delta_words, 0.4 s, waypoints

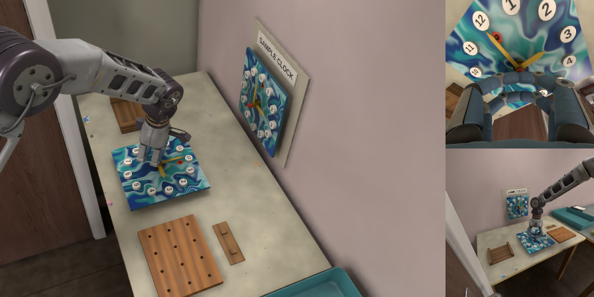R -132 855 752, -14 99 4, -22 1 -97, 0, tips 18 -6 129, 18 5 129, -18 6 131, -18 -6 131. Base. Camera 1723, 5 73 68, 100 -7 0

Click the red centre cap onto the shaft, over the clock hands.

R left 1 down 14 near 1 tipaway 0 open 1t500509495i500486492m500483489r500517489
